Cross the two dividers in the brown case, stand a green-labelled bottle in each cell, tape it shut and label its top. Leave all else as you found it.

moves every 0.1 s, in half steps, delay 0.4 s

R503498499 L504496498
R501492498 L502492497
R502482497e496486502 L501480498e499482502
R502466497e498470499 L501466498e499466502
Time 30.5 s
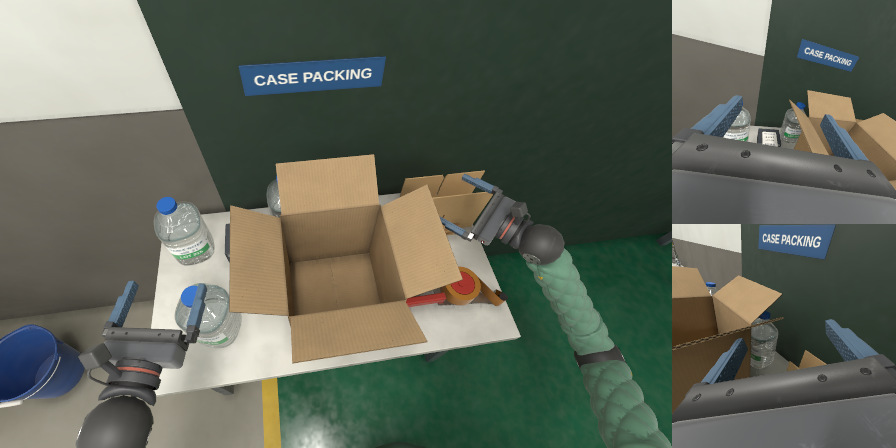C558 R574665374422507562555460573110e694749296 L431642306504507600600498496110e393725169

R504454498e497458501 L504452498e498454503
R504446498e493454507 L504444498e494446506
R503450499e494458506 L504448498e495450504
R503454499e496458502 L504454498e499454502
R503456499e497458501 L504456498e499456502
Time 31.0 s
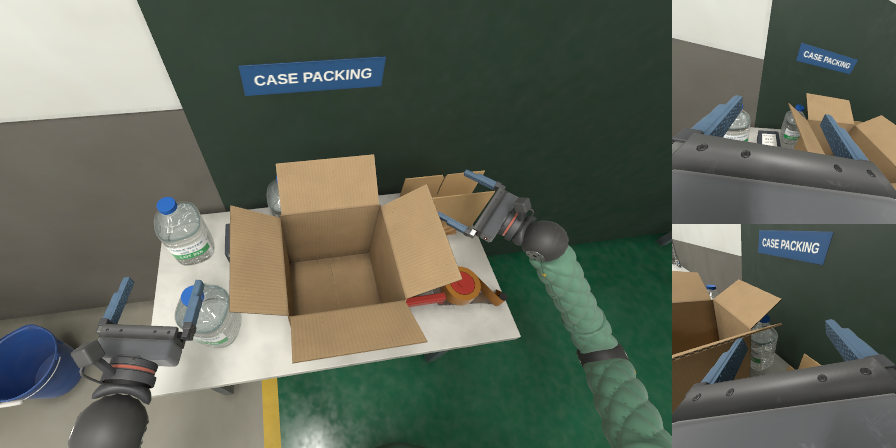C558 R574660374422507562555460573110e694746297 L431637306504507600600498496110e393721169

R504456498e497460501 L502456497e499456502
R502456497e496460502 L501454498e499456502
R501458498e497462501 L503456499e499458502
R503460499e497462498 L504460498e502460501
R504474498e500472493 L504474498e506474499
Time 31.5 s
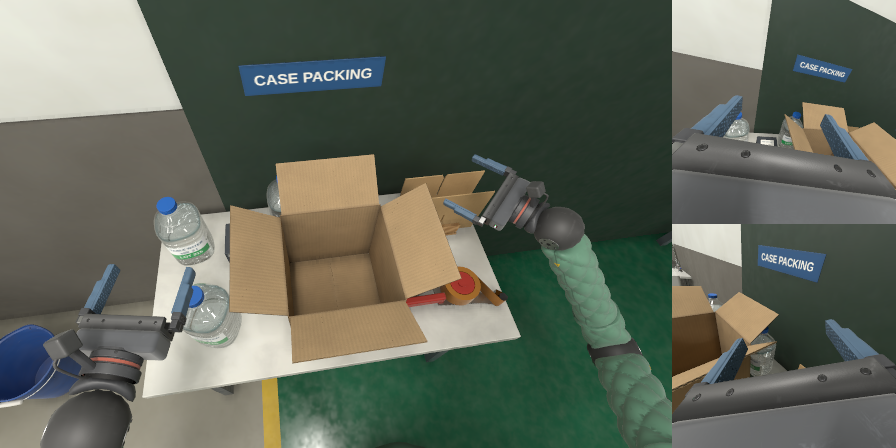C558 R574647374422507562555460574110e694733297 L432624306504507600600498496110e393708169

Re499488494 Le503488499
hold
L501496498
hold
hold
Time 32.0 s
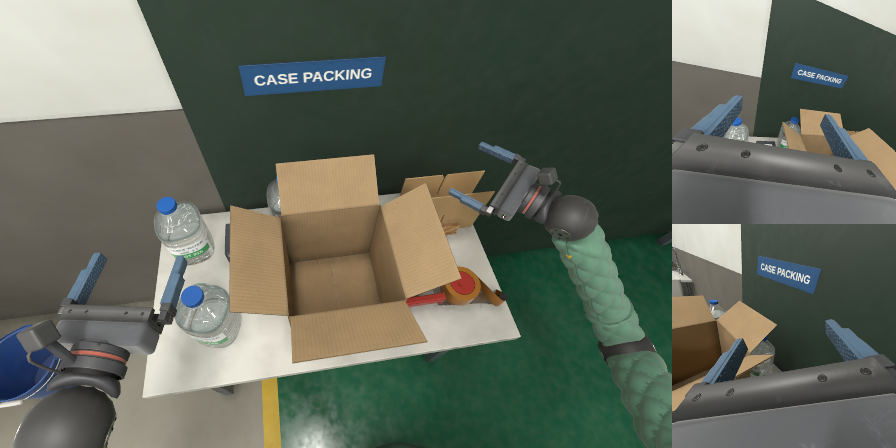C558 R574638374422507562555460574110e694723296 L432615306504507600600498496110e393698169

R514504518496496495492 L514492504498508503489
R529514544490490486478 L525488513493516507470
R543522567485486479500 L533484523488522509500
R551526577483484475465 L541484528485528512460
R555530579481482474500 L541484528485530512480
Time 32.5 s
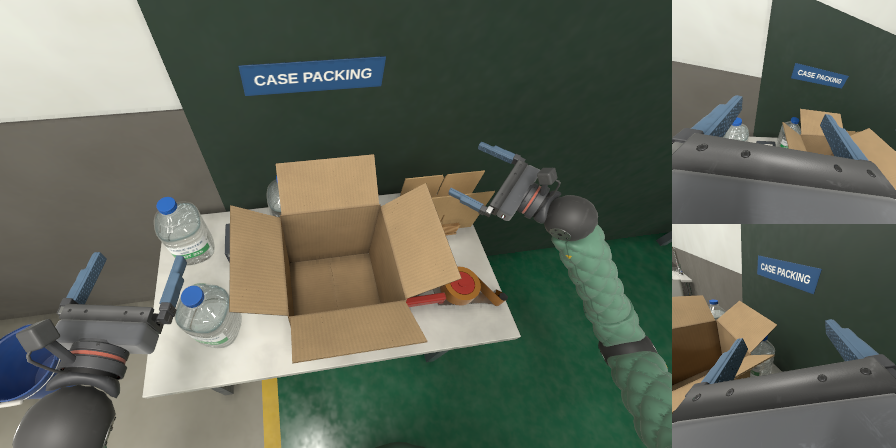C558 R574639374422508562554460574110e694723296 L432615306504507600600498496110e393698168

R553528578483482475486 L538486526485530512485
R544522562485486479500 L532492517486524510500e474380493
R535514546489490484500 L523496512490518508500e482410496
R530512540490490486500 L521498508492516505500e490444513
R530516542488490485487 L519502507491518506491e494478532
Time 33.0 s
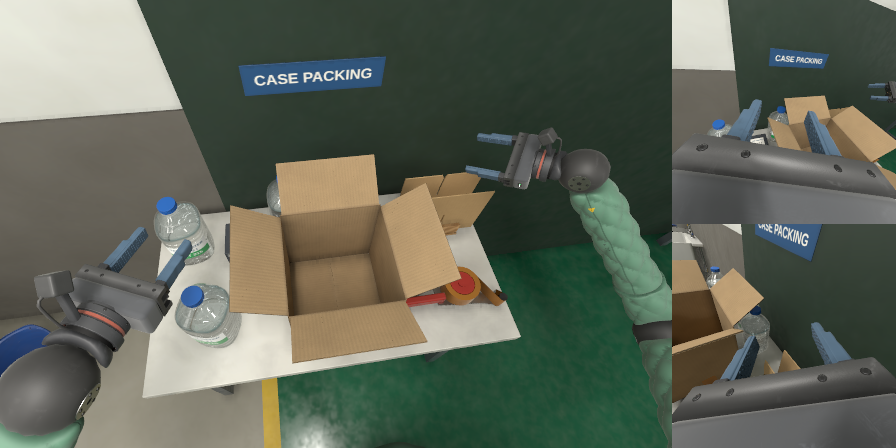C558 R585646394418533547534463586064e707705302 L441612314526521594596506472051e385676168

R535520550487490483500 L521504511490520508500e498514560
R539526555487488480492 L525512513489522510496e504550588
R541538556485486479500 L528518515486526510500e509562602
R540550553483484475497 L531522515485528512500
R537566542482482472500 L529530514485530512500
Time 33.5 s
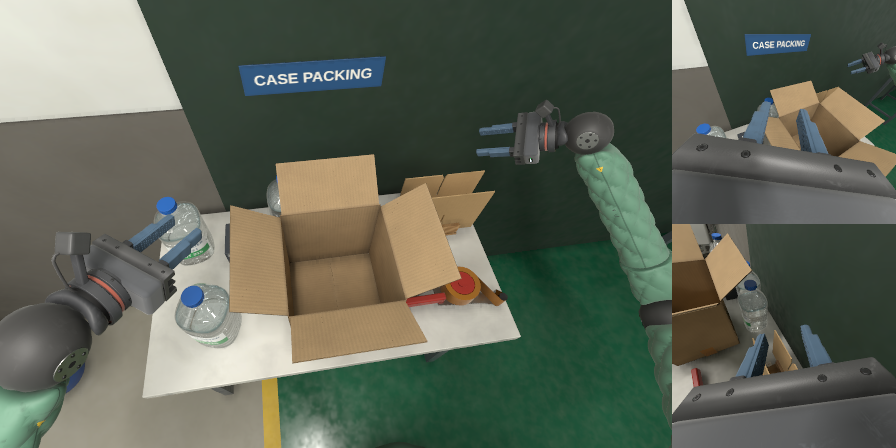C558 R594652407420550533519469593047e706695309 L447612318540532586589509455038e380657169

R532578532482482472500 L529536511485532512500
R527590521481482474500e458492530 L529540511485530512500
R522598514481482474500 L527540510485530512500
R515592510484484476500 L524540510483530513500
R512570507488488481500 L524540510484530514500
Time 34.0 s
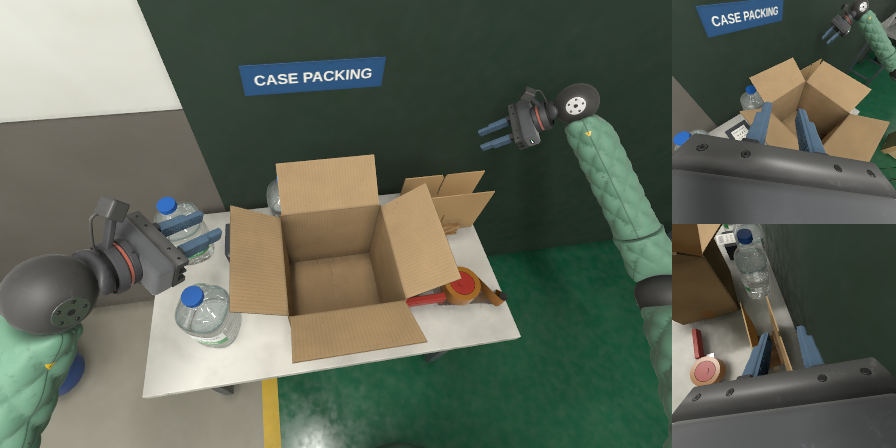C558 R604666422431571512499482598036e700686318 L453620323556547568573510433034e382667190

R511544502492492486500 L525540509485530512500
R506514499 L522538509485528512500
L521532508486526510500
L517528506489522510500
L510516504494512506500
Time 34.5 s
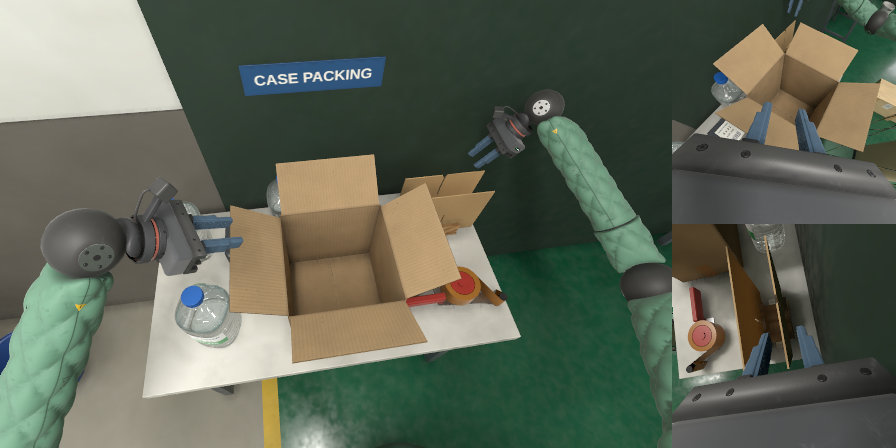C558 R608690426447584491482500598036e693684323 L460632327566562542549506413034e386672208

L504504500496504502500
hold
hold
hold
hold
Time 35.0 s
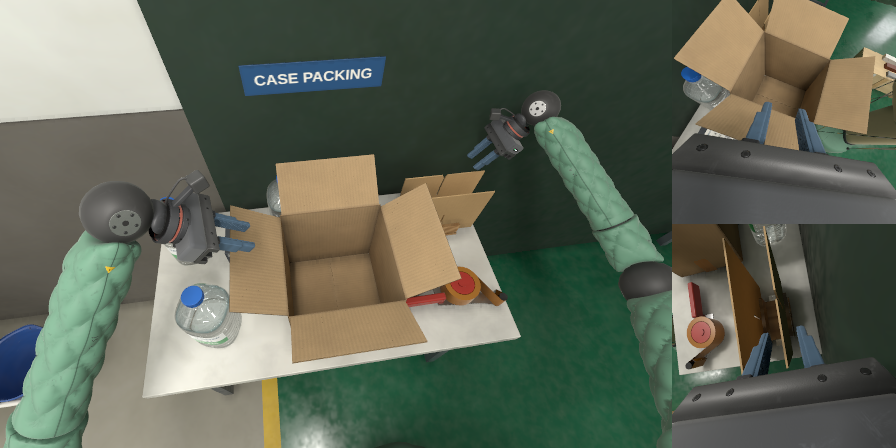C558 R608691426448585490482500598036e692683323 L464640329567570523532500405034e389675221

hold
R502496497 L500494496
hold
L502496497
hold
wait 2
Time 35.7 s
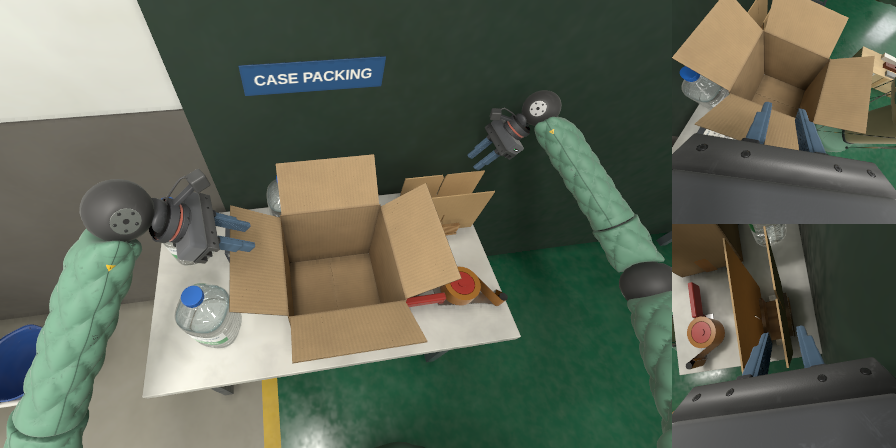C558 R609691425448585490482500598036e692683323 L464639329567571523532500405034e390674222

Le493482496
Le485460486
Le483452482
Le484456483
Le489460488
Le491462492
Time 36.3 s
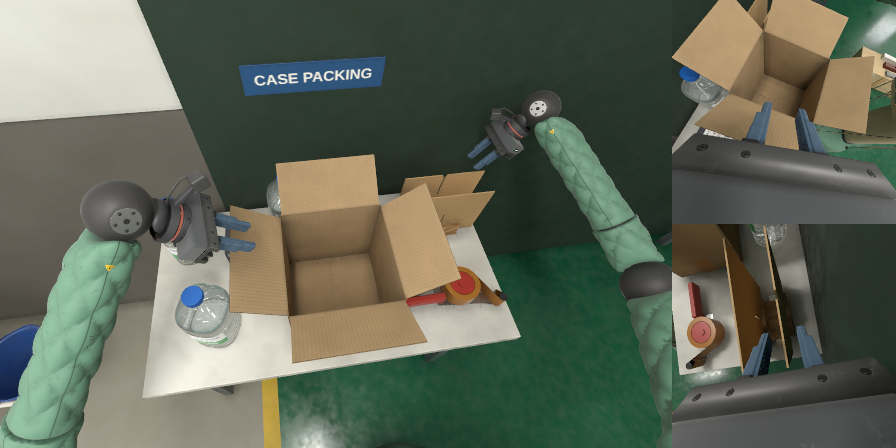C558 R608691425448585490482500598036e692683323 L464640329567571523532500405034e389672220

Le493462496
Le493462493
Le495464497
Le497468501
Le497468498
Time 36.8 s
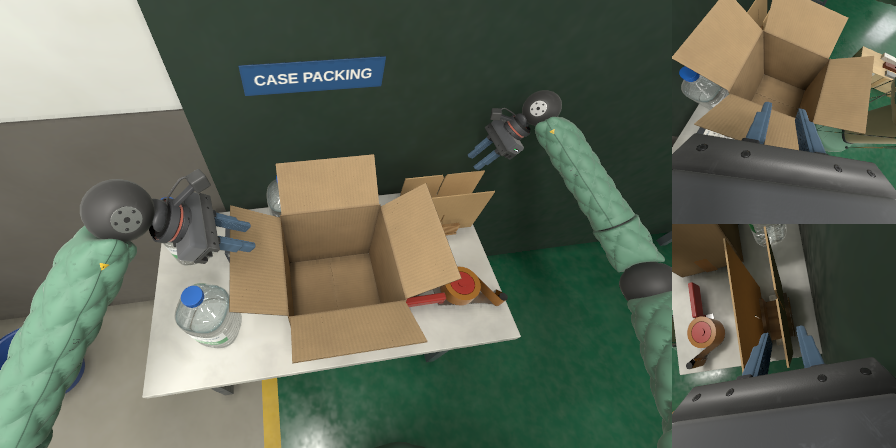C558 R609691425448585490482500598036e692683323 L464640329567571522532500405034e384659213

Le497468498
Le499470502
Le499470502
Le499468502
Le500476504
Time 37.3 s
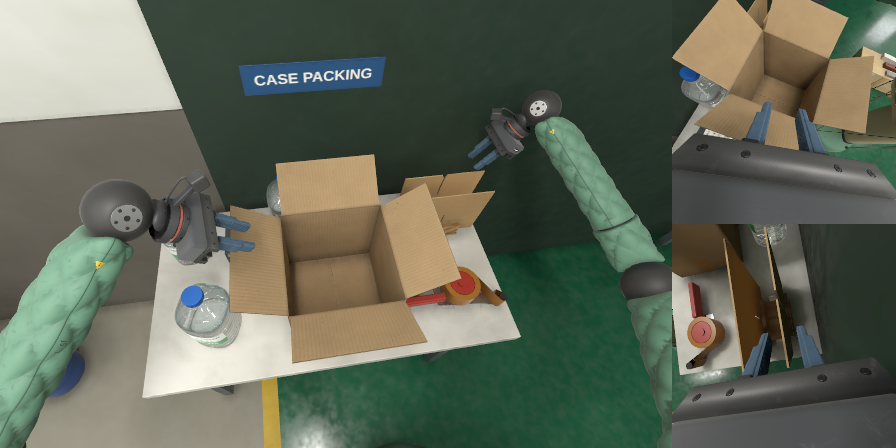C558 R609691425448585490482500598036e692683323 L464639329567571523532500405034e382648208

Re486502508 Le501474506
Le501474503
Re486500508 Le501472506
Le501474506
Le504474509
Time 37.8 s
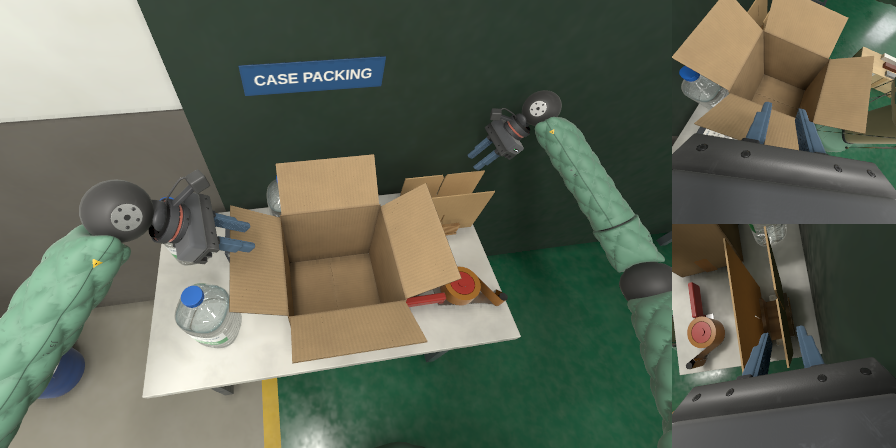C558 R609691425448585490482500598036e692683323 L464639329567571523532500405034e381639205

Le503470507
Le503474507
Le503470507
Le503474507
Le503474507
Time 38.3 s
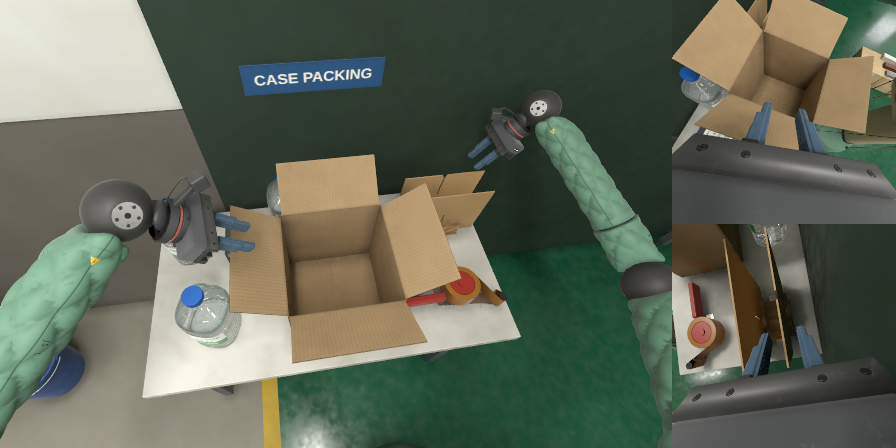C558 R609691425448585490482500598036e692683323 L464640329567571522532500405034e380631202

Le505470508
Le505470508
Le505470508
Le507466511
Le507468511
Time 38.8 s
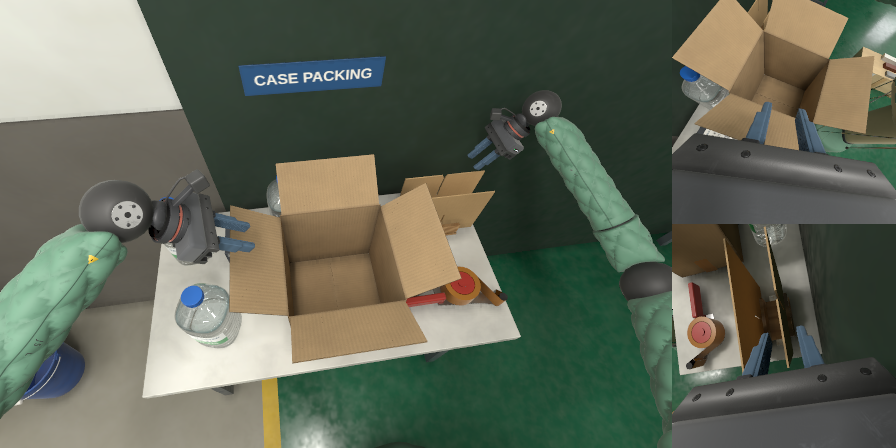C558 R608691425448585490482500598036e692683323 L464640329567571523532500405034e381623200

hold
hold
hold
hold
hold
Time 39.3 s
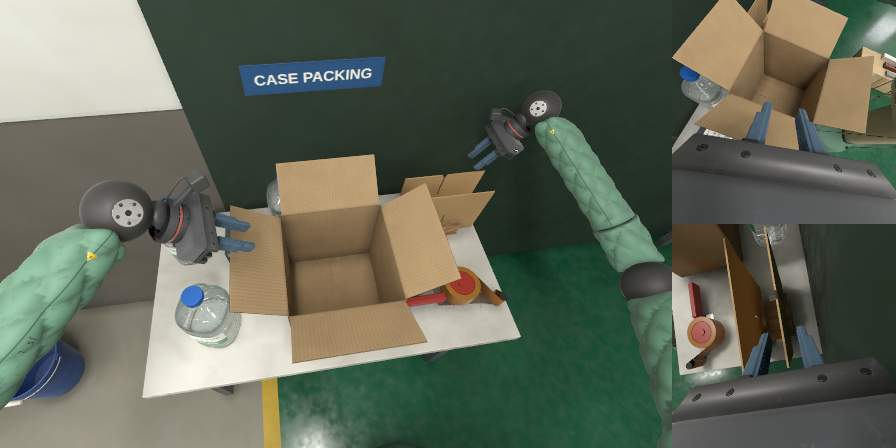C558 R609691425448585490482500598036e692683323 L464639329567571523532500405034e382615198

Re503478507
Re516456508
Re519450507
Re516448508
Re512450507
Re509450508
Re506452509
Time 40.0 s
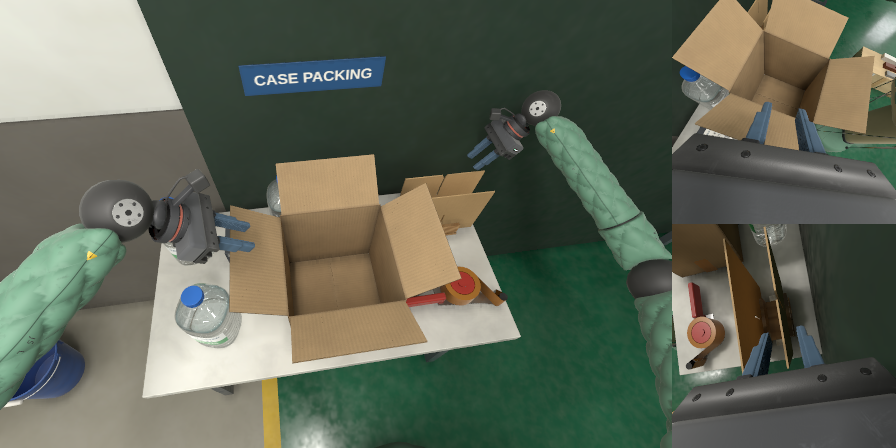C558 R608691425448585490482500598036e696679323 L464639329567571523532500405034e382615198

Re504452509
Re502450508
Re500450507
Re497454508
Re495454508
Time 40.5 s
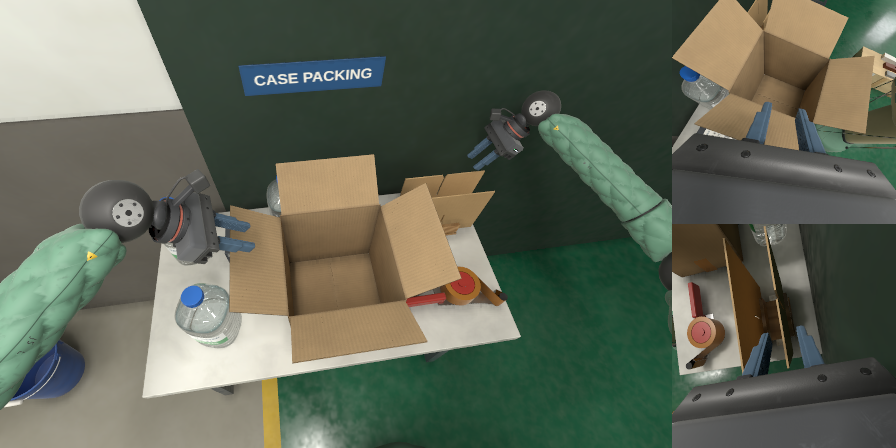C558 R608691425448585490482500598036e703664323 L464640329567571523532500405034e382615198

Re492454509
Re488454511
hold
hold
hold
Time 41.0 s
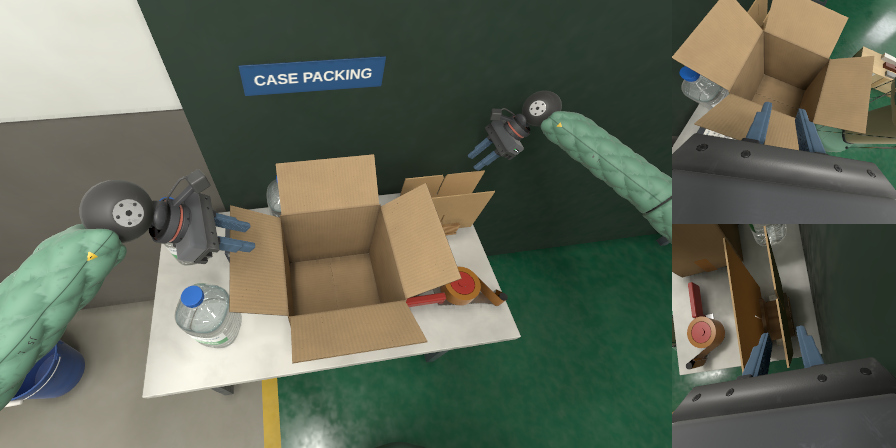C558 R609691425448585491482500598036e706650324 L464640329567571523532500405034e382615198

hold
R493518493500502500500e485508509
R483540489e481518512
R477556488500502500500e477526514
R472562488e479528511
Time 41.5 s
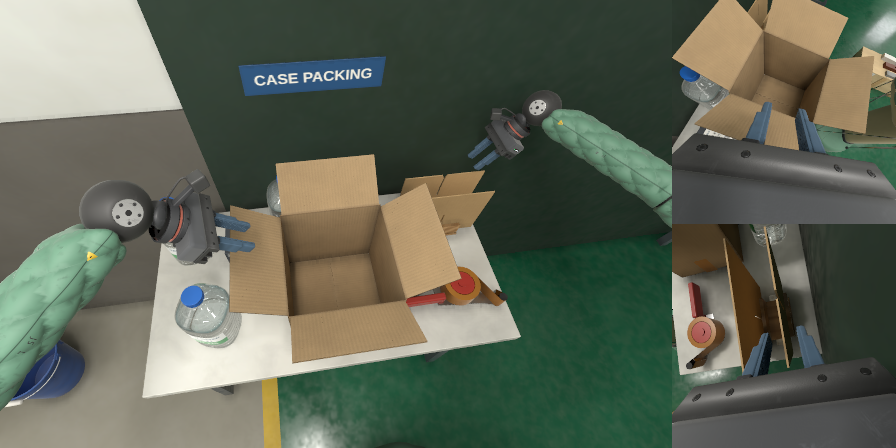C558 R609691425448585490482500598036e707643324 L464639329567571523532500405034e382615198

R476550490
R481536493
R490516496502502501500
R498504496
R501496498500500500500
